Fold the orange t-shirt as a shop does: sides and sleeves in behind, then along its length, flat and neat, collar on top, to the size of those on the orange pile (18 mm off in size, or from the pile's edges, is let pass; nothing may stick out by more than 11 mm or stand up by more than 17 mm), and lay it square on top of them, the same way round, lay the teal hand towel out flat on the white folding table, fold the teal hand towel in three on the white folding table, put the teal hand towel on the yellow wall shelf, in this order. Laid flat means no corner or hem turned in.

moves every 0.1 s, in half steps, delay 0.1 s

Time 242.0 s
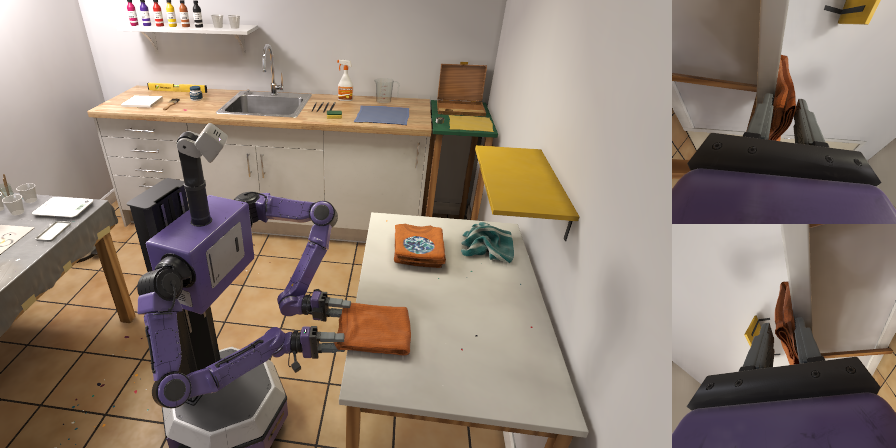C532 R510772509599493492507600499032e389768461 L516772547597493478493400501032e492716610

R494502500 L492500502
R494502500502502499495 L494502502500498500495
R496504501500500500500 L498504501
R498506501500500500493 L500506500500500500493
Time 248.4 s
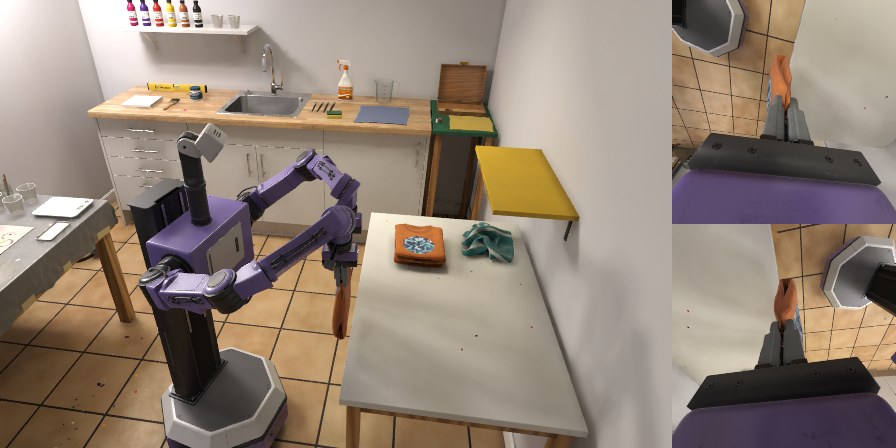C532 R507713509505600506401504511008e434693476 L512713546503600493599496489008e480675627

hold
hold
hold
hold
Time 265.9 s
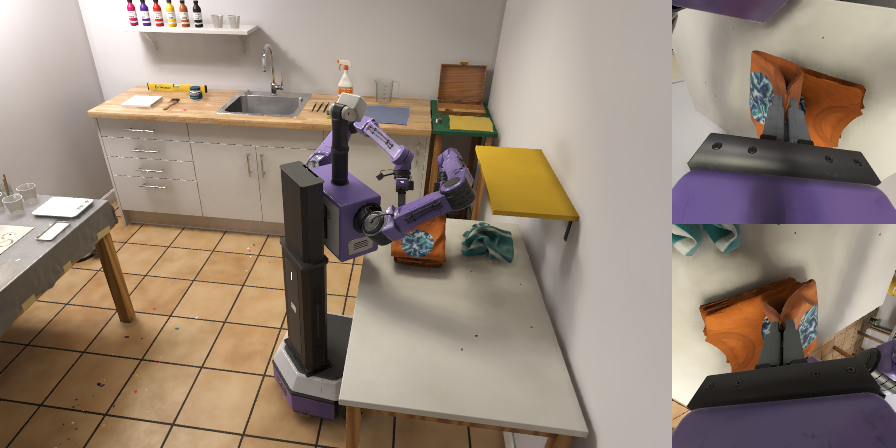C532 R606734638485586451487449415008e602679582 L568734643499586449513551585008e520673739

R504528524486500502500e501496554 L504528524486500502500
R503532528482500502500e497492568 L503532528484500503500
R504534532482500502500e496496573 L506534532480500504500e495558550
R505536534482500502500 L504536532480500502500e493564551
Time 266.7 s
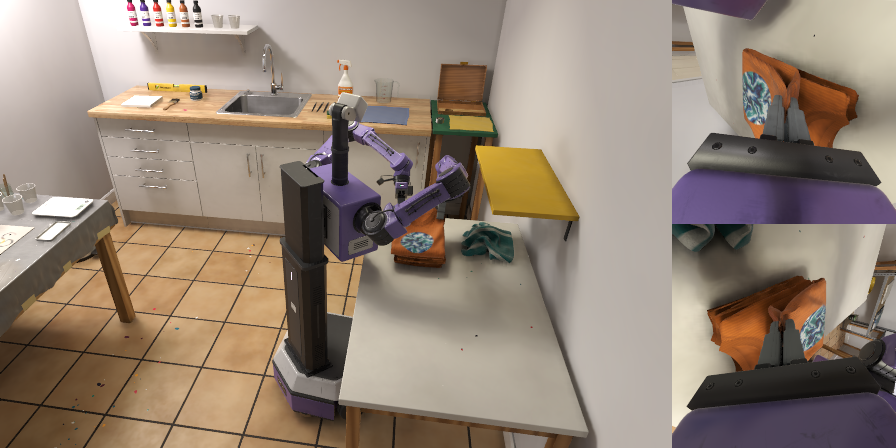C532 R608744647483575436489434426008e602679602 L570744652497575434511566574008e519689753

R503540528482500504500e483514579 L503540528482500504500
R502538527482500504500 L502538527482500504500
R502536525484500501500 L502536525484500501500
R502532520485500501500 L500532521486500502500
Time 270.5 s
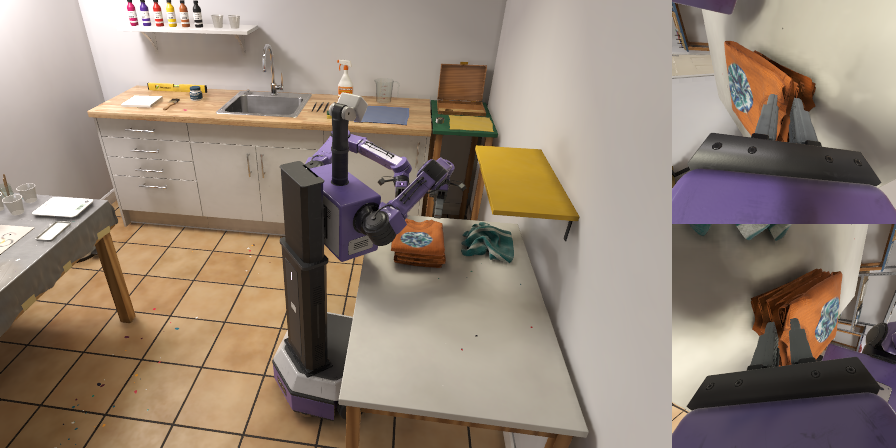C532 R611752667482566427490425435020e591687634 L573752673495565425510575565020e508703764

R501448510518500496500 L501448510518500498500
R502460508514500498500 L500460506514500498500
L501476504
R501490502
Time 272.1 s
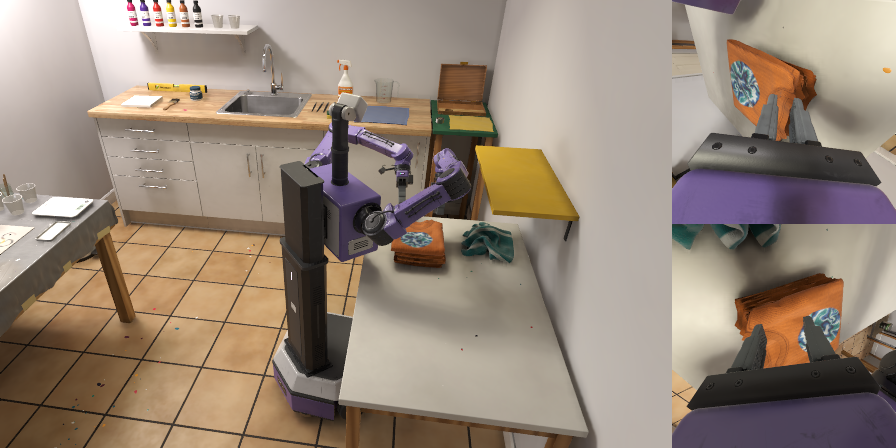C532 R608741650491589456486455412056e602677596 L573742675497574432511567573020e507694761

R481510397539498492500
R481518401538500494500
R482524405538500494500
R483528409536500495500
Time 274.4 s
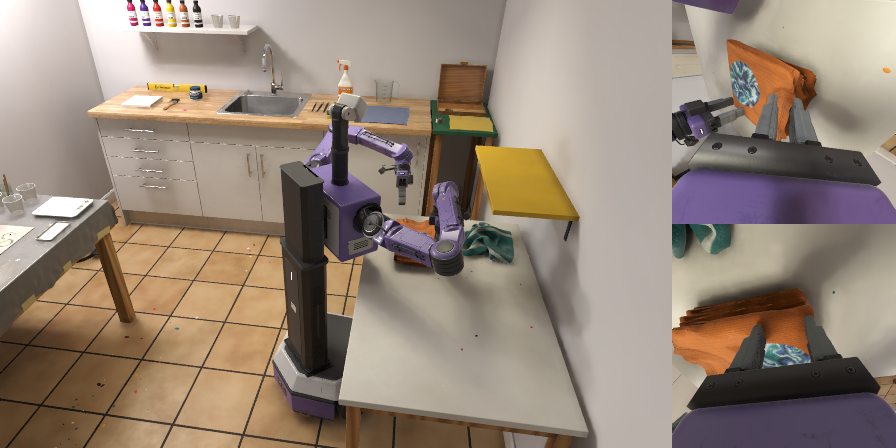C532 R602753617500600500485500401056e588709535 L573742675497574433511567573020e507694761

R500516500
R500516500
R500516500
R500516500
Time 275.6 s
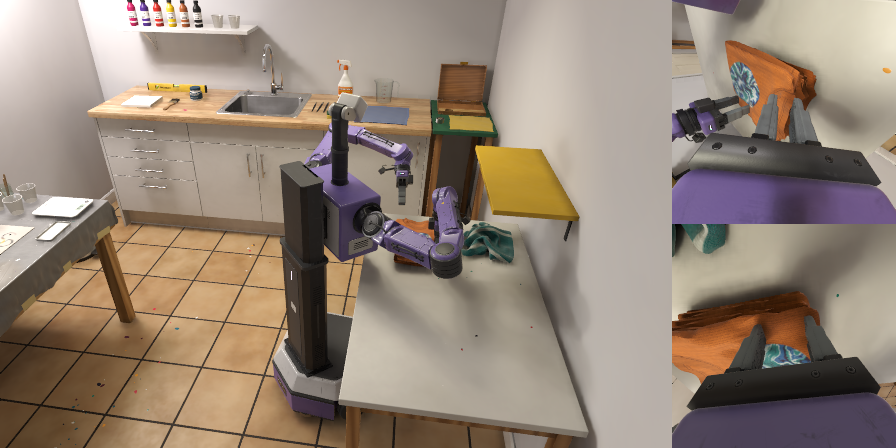C532 R602758617500600500485500401055e587711535 L573742675497574433511567573020e507694761

hold
hold
R500490500
R502476499
R504456499
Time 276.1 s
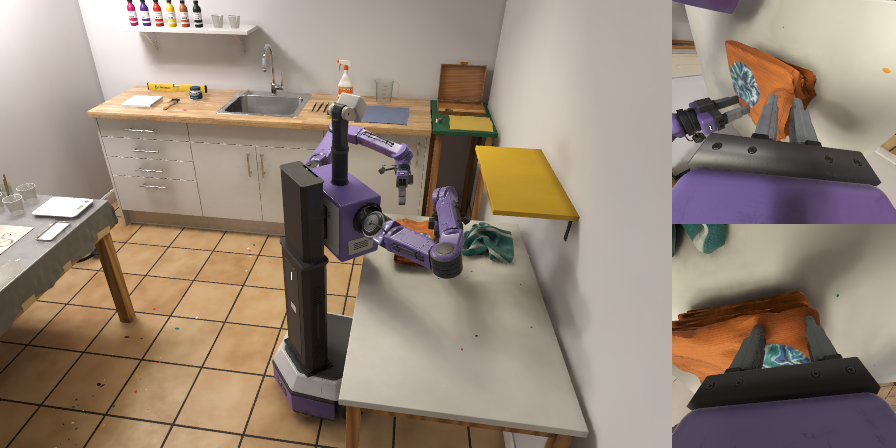C532 R602757617500600500485500401055e587711535 L573742675497574433511567573020e507694761

R504442501497500499500
R504442501
R503452501
R502470499
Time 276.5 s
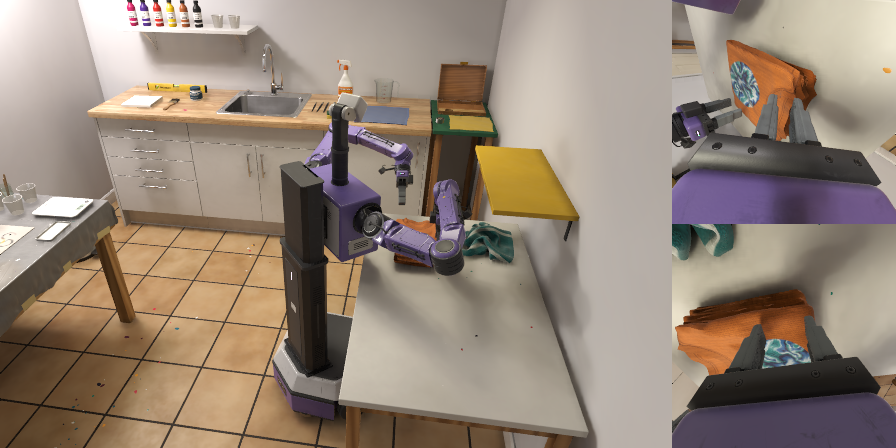C532 R602749617500600500485500401056e588708536 L573742675497574433511567573020e507694761

R502484499
hold
hold
hold
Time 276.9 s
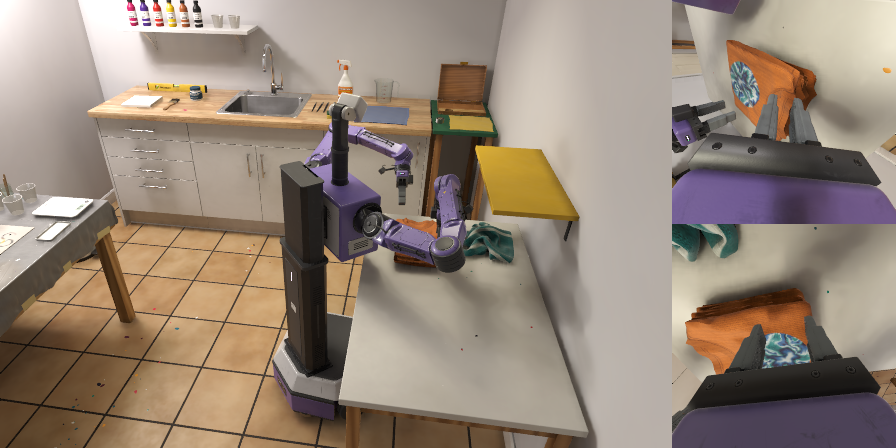C532 R603746617500600499485499401056e588706536 L573742675497574433511567573020e507694761

hold
R501500502 L499500503 B500500499
B500500497
R501500504 B500500495
R500500506500498500500 L497500503500498500500 B500500493
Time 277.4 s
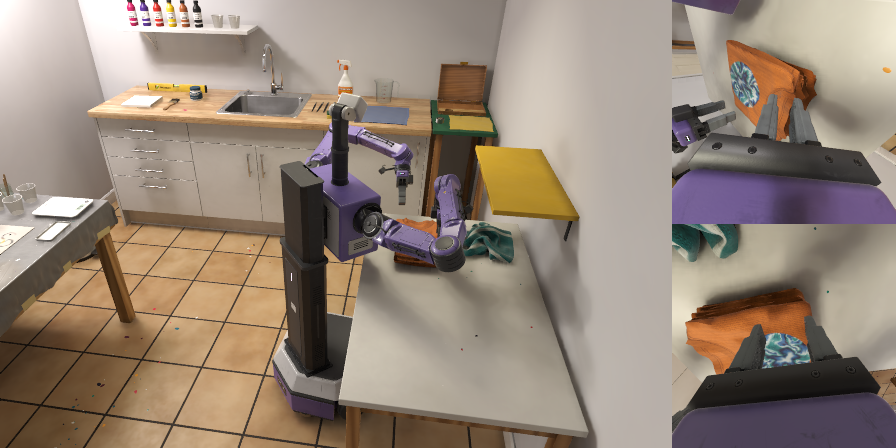C532 R603746617500600499485499401056e588706536 L573742675497574433511567573020e507694761

R501500508 L497500505 B500500491
R501500510500496500500 L496500508500496500500 B500500489
R502500514 L495500510500496500500 B500500487
R504500518500496500500 L494500513500496500500 B500500485
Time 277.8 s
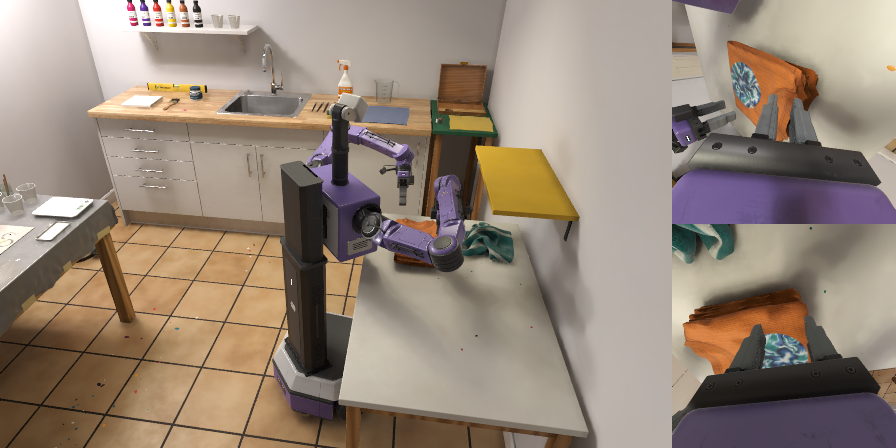C532 R602746615500600499484499401056e587705535 L574742674496574433512567573020e509694762

R505500522502494499500 L492500515500494500500 B500500483
R504500524500494500500 L491500518500494500500 B500500482
R505500528500492500500 L490500520500492500500 B500500481
R505500530500492500500 L488500523500492500500 B500500480
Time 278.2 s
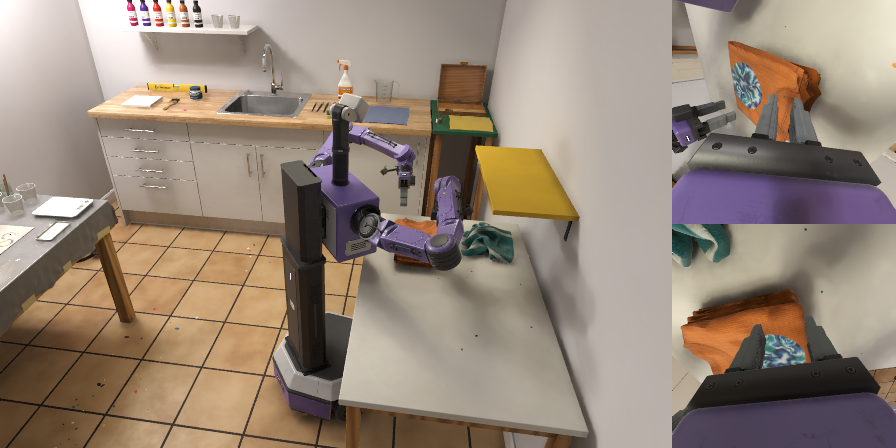C532 R602746614500600499482499402056e584702533 L575742673495574433513567573020e512695762

R507500534500490500500 L487500525500490500500 B500500478
R507500535500490500500 L488500527500490500500 B500500477
R506500538502490499500 L486500528500490500500 B499500476
R507498542502490499500 L485500530500490500500 B499500476
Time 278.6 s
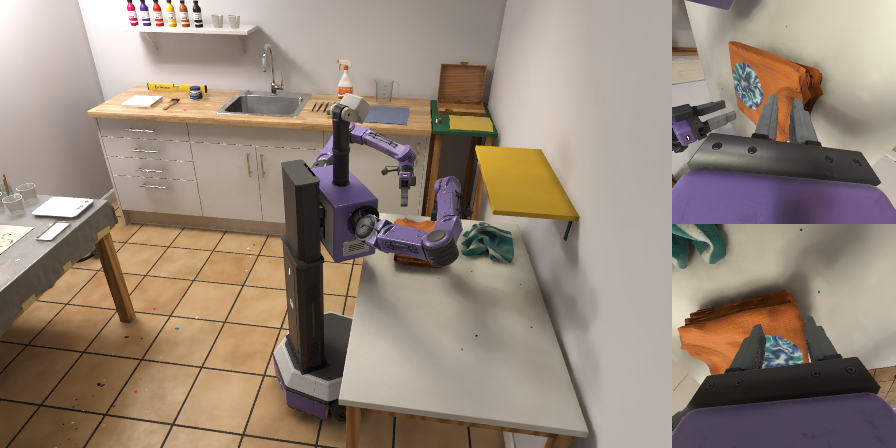C532 R602746612500600499481499402056e581698532 L575742672494574433514567573020e515695764

R505500542502488499500 L483500531500490500500 B500500475
R508500544500488500500 L483498533500488500500 B500500474
R510500545500488500500 L485500532500488500500 B500500474
R511500547500488500500 L484500535500488500500 B500500474
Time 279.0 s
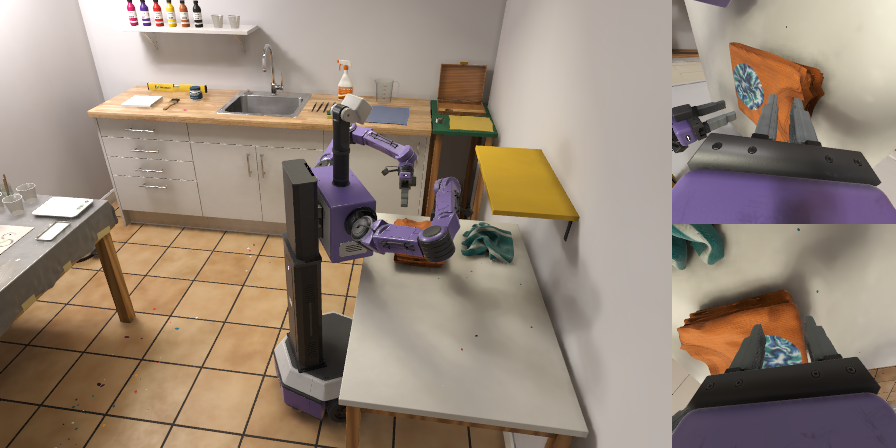C532 R601746612500600499480499402056e577693532 L575742671494574433515568572020e517696765

R509498548500486500500 L481500533500488500500 B500500474
R509500548500486500500 L484500535501488502500 B500500475
R509500548502486499500 L484500535501486502500e452524520 B500500475
R509500548502488499500 L484500535500488500500 B500500476
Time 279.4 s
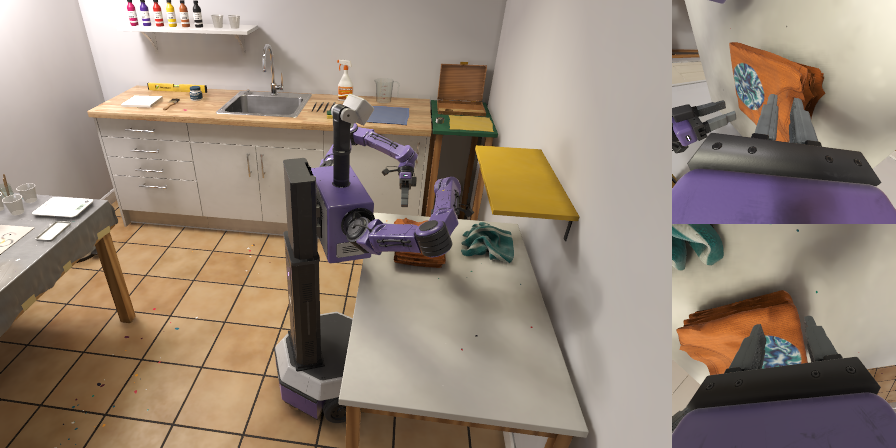C532 R602745612500600499480499402056e575690533 L575742671493574433515568572020e519698767

R509500548502488499500 L484500535500488500500 B499500477
R508498546500488500500 L483500533502488499500 B499500478
R508500544500488500500 L483500533500488500500 B500500478
R509500541500488500500 L485498530500488500500 B500500479
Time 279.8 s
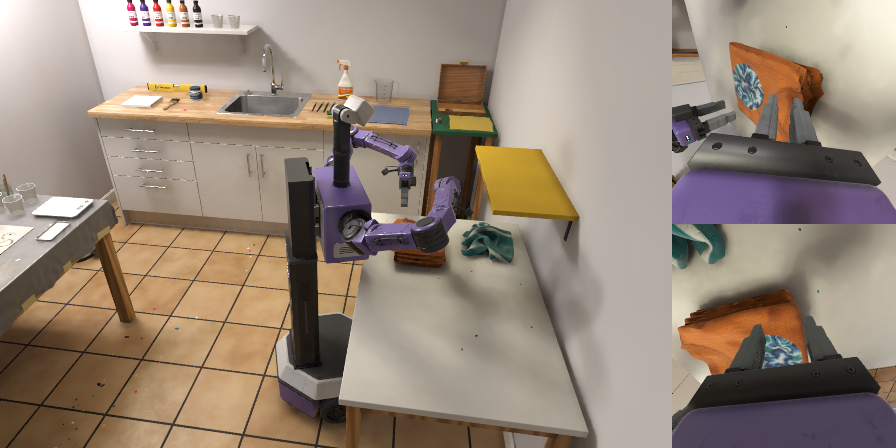C532 R601745612500600499480499402056e572687534 L575742671494574433514567572020e520702768

R509502541500490500500 L486500530500490500500 B500500481
R507500540500490500500 L486500528500490500500 B500500483
R504500539500490500500 L486500528500490500500 B500500484
R507500534502490499500 L487500525501490502500 B500500486
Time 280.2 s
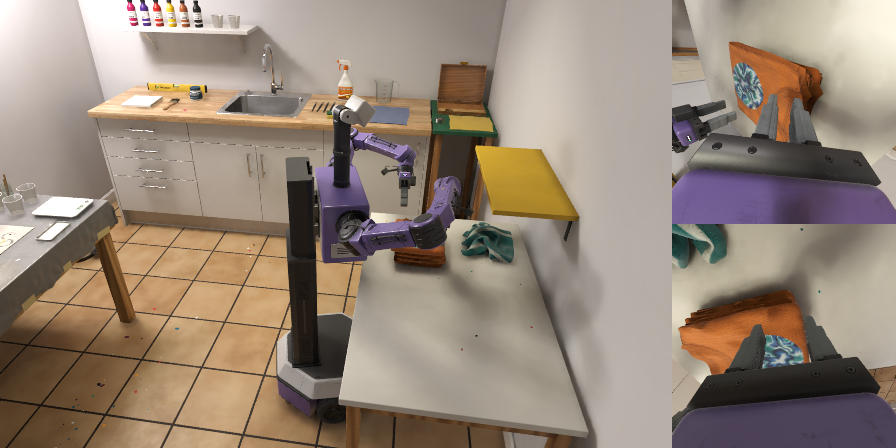C532 R602746613500600499481499402056e571685536 L575742672495574432514568572020e520706769

R506500532502492499500 L488500523501492502500 B500500488
R507500527502492499500 L490500520502492499500 B500500490
R506500525500494500500 L491500518500494500500 B499500492
R503500522500494500500 L492500515500494500500 B500500493
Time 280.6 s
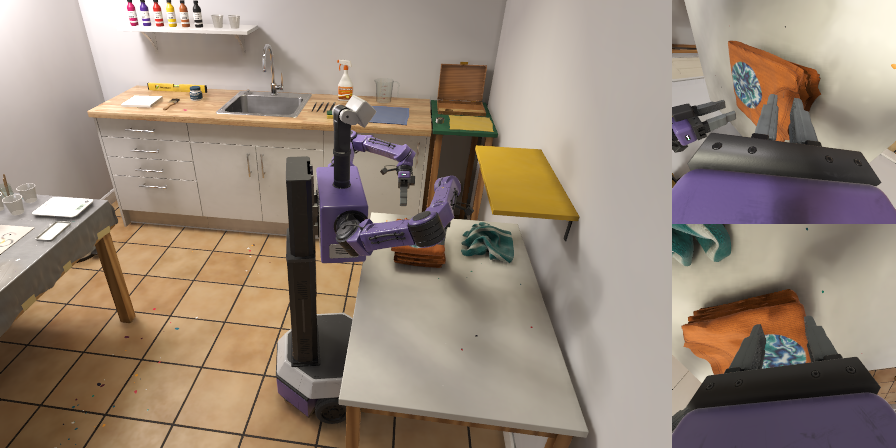C532 R602746615500600500483500402056e570684537 L574742673495574433512567573020e519710770

R502498518 L494500513 B500500495
R502500514500496500500 L495500510500496500500
R504500511500496500500 L496500508
R501500508 L494500508500498500500
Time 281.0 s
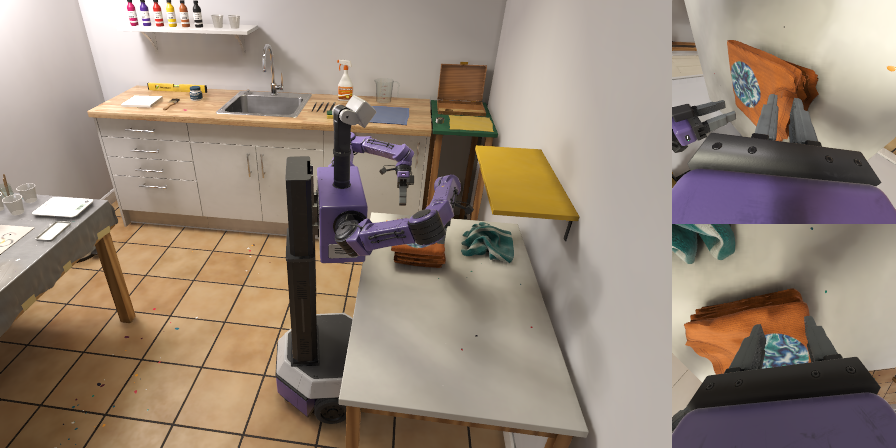C532 R603746616500600499484499401056e570684539 L574742674496574432511568573020e517712770

R501500508
R501500504
R501500502
hold
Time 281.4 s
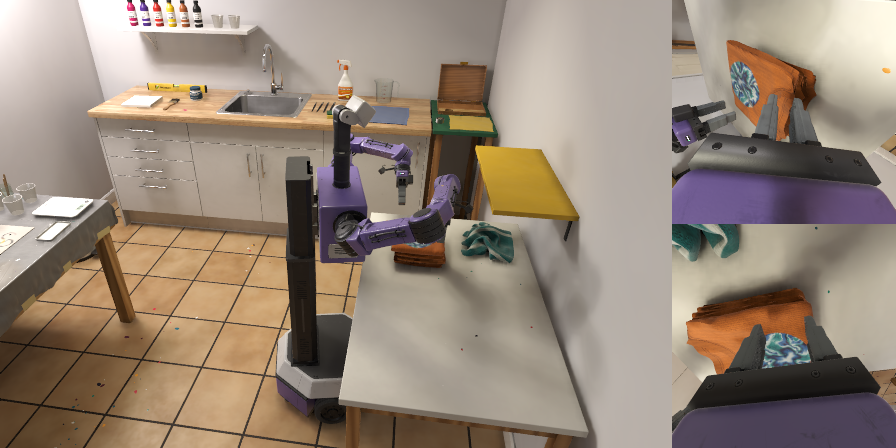C532 R603746618500600499485499401056e571684540 L573742675497574432511568573020e516714771

hold
R501500502500502500500 L503500501501502497500
R503498503502504499500 L510500505503506495500
R507498508501510497500 L518498509503514489500
R510496511503514497500 L525498513505520484500
R514496517504520494500 L535498518508526479500
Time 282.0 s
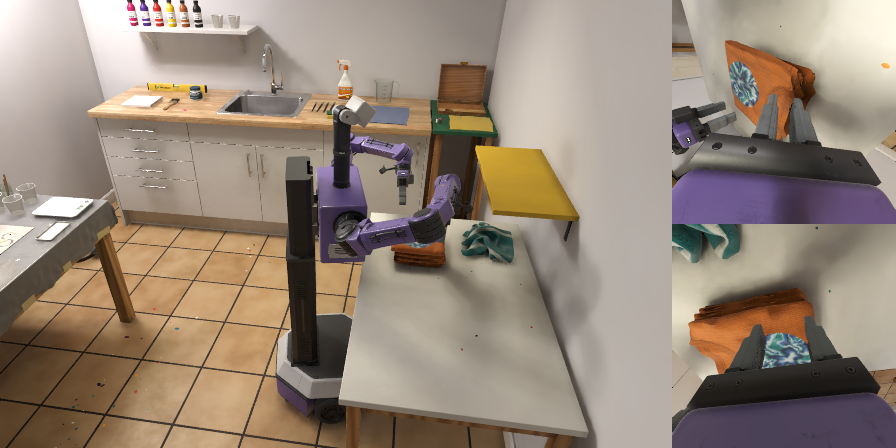C532 R603745618500600500483500401056e571684540 L574742676497574433514567573020e517713771

R517496520504522494497 L543498522510530474503
R518494522506526494500 L548498524510534472500
R519494521506526494500 L550498524511536469503
R519494521506528494500 L550498526511538469500
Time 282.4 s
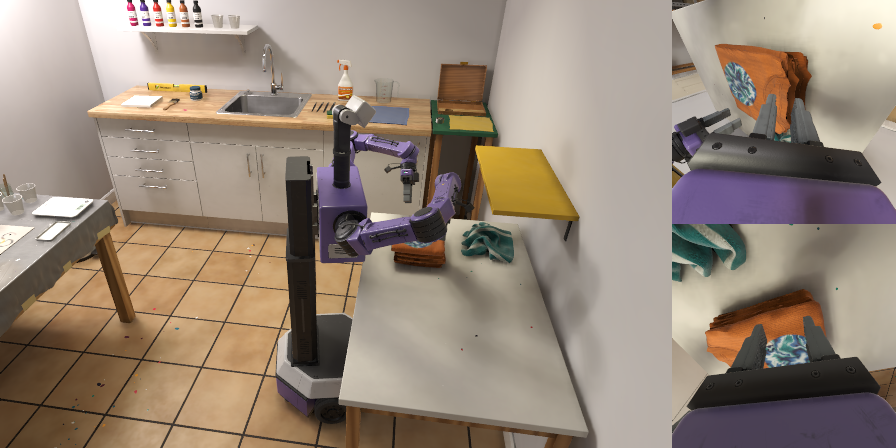C532 R605745621503600502472503404053e572684542 L580741679496578437534560572023e521709770

R519494521506528494500 L550496526511536469500
R520494523506528494500 L552496525511536469500
R518494524506528494497 L552498525511536469500
R518494524506528494497 L552498525511536469503
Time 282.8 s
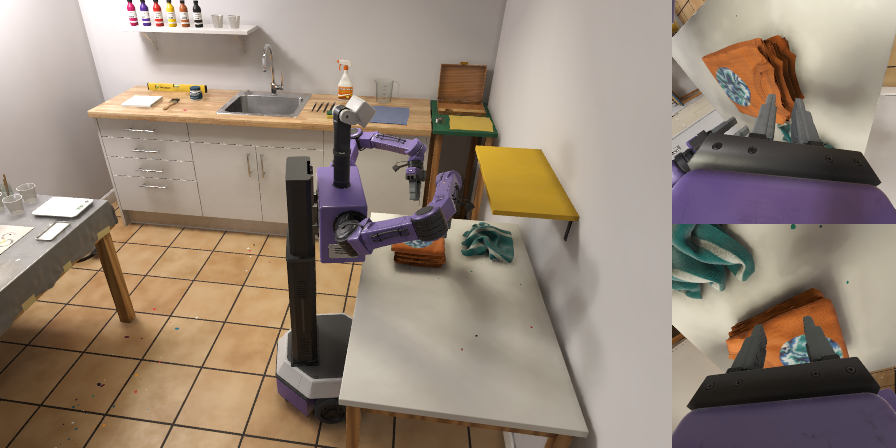C532 R609744624507600505457507410053e573684544 L589741683497582443558548566024e526706768

R518494522504526494500 L552498525511536469500
R519494521504526494500 L552496525513536468500
R519494521504526492500 L552496525513538468500
R519494521506528492500 L552496525510538467500
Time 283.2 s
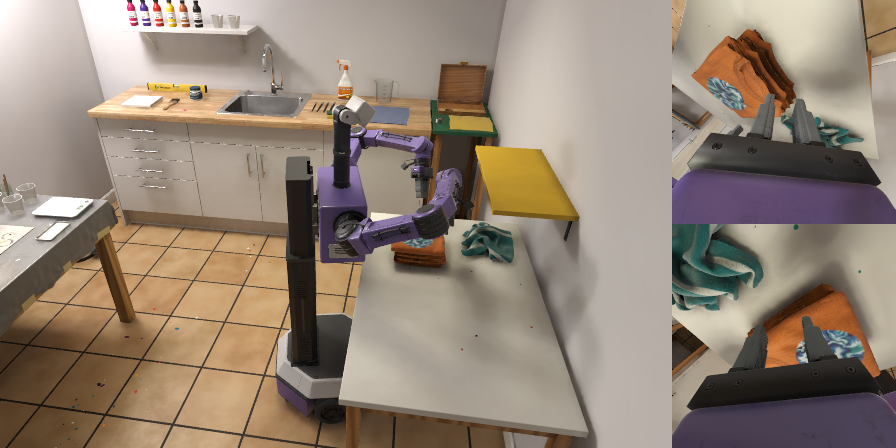C532 R612743628511599506444511418050e575684547 L597741687501585448578532554027e531703766

R519494521506528492500 L552498525510538467503
R518494522506528494500 L552498523511536469500
R518496524506528494497 L552500523511536469500
R518498522506528494500 L552504519511536469500
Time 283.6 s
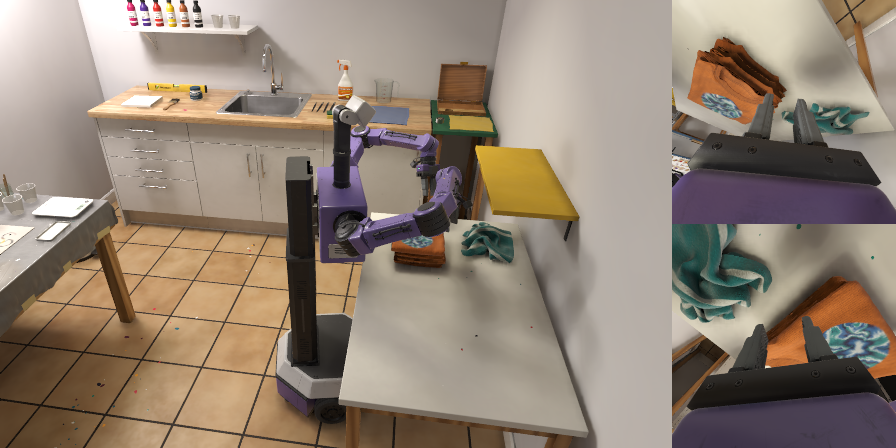C532 R615742632517598507433516428050e576683550 L606740691505588453592514537030e534702765

R518498522506526494500 L552508517511536469500e521508493
R516500522506526494500 L553510514511536469500
R516500522506526494500 L553512514510536467503
R514502523506528494500 L552514512510536467500
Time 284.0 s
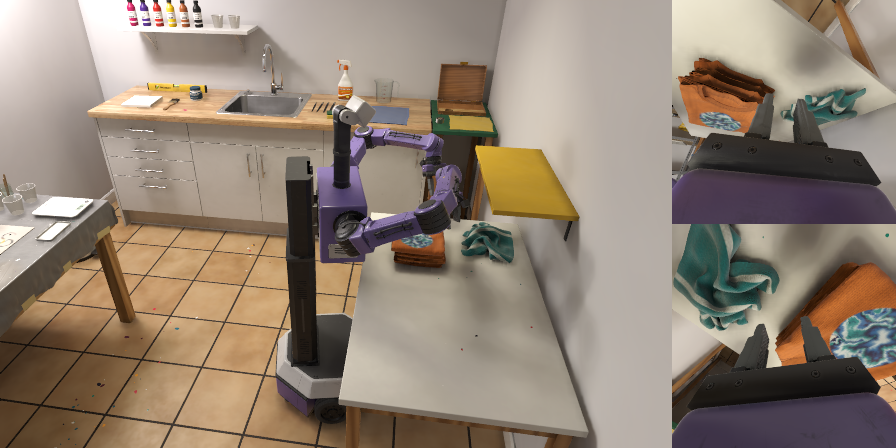C532 R618742635521598507423521440047e577683553 L614741694511589456598496518030e538702763

R514502523506528494497 L552516511510536467503
R514502523506528494500 L552514511511536469500
R514504523506528492500 L552514511511536469500
R513504521506528492500 L552514511513536468500
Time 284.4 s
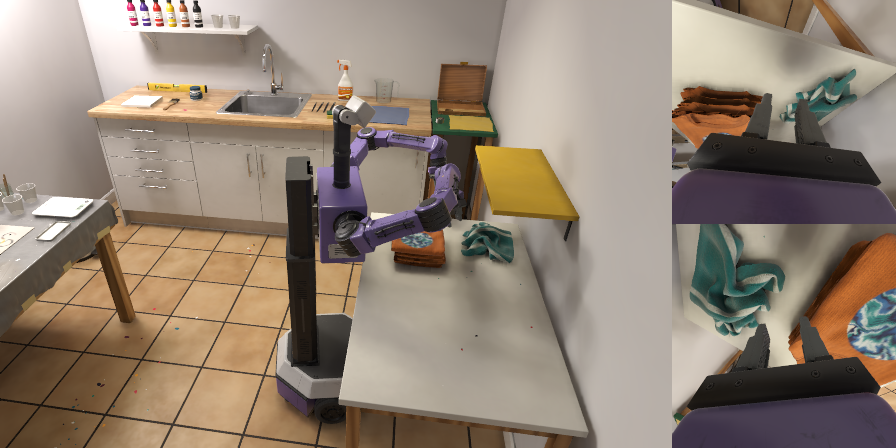C532 R620742639525597507415525453044e578683556 L623743696518589458598478496034e541703762

R513504521506528494500 L552516511511538469500
R513502521506526494500 L552514511510536467503
R516502522506526494500 L552514511510536467500
R514502523504526494497 L551514509510536467500
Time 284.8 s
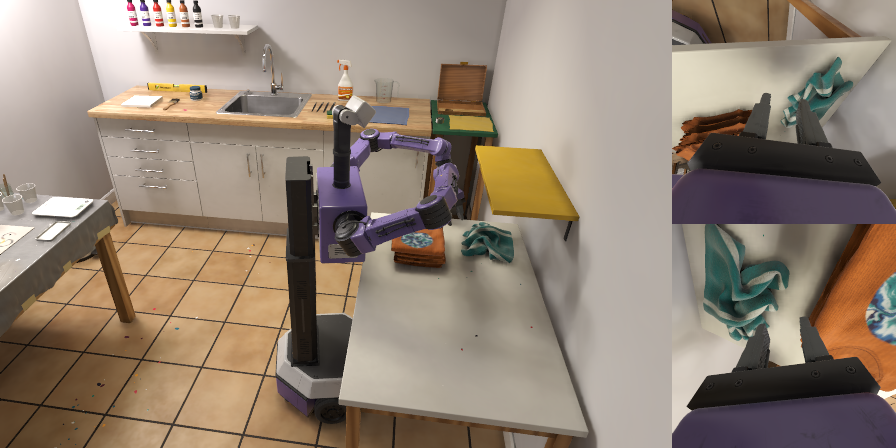C532 R622743642530595506410530468044e579683560 L631746698525588460589463475037e544705761

R514502523504528494500 L551514509511536469500
R513502521504528494500 L552514511511536469500
R513502521506526494500 L549514509511536469500
R512502519506524494500 L545512509510532472503e513524496
